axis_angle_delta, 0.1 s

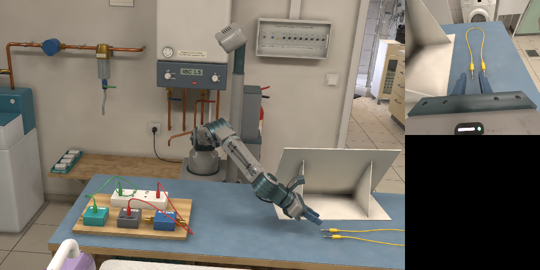R -361 630 916, -84 -6 -54, -7 100 0, 28. Base. Camera -18 1931 1705, 4 -93 -36, -100 -6 4

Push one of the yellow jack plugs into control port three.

position: -1.1 -0.1 -0.3; rotation: 0.21 -0.98 0.00 1.8
base: 0.0 0.0 0.0
